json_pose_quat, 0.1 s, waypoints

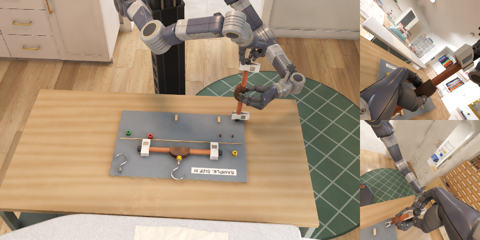R 520 82 345, 0 0 -100, -33 95 0, 28, tips 15 25 124, 23 68 125, 6 69 126, -9 41 66, -21 39 60. L 521 80 173, -52 -85 -1, -85 52 -1, 16, tips 15 -30 124, 23 -61 125, 7 -61 125, -10 -43 55, -22 -42 50. Base. Camera 1444 -514 1266, -61 22 -76, 34 94 0
{"right": {"position": [0.520, 0.082, 0.345], "rotation": [0.000, 0.166, -0.986, -0.002], "gripper": 0.028, "thumb": [0.015, 0.025, 0.124], "index": [0.023, 0.068, 0.125], "middle": [0.006, 0.069, 0.126], "ring": [-0.009, 0.041, 0.066], "little": [-0.021, 0.039, 0.060]}, "left": {"position": [0.521, 0.080, 0.173], "rotation": [0.611, 0.343, -0.622, 0.349], "gripper": 0.016, "thumb": [0.015, -0.030, 0.124], "index": [0.023, -0.061, 0.125], "middle": [0.007, -0.061, 0.125], "ring": [-0.010, -0.043, 0.055], "little": [-0.022, -0.042, 0.050]}, "base": [0.000, 0.000, 0.000]}

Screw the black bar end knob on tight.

{"right": {"rotation": [0.003, 0.163, -0.987, -0.002], "gripper": 0.018, "thumb": [0.015, 0.029, 0.124], "index": [0.023, 0.062, 0.125], "middle": [0.006, 0.062, 0.126], "little": [-0.022, 0.039, 0.059]}, "left": {"position": [0.522, 0.080, 0.172], "rotation": [0.609, 0.345, -0.622, 0.351], "gripper": 0.002, "thumb": [0.015, -0.058, 0.113], "index": [0.021, -0.050, 0.121], "middle": [0.006, -0.047, 0.118], "ring": [-0.010, -0.044, 0.055], "little": [-0.021, -0.042, 0.050]}, "base": [0.000, 0.000, 0.001]}
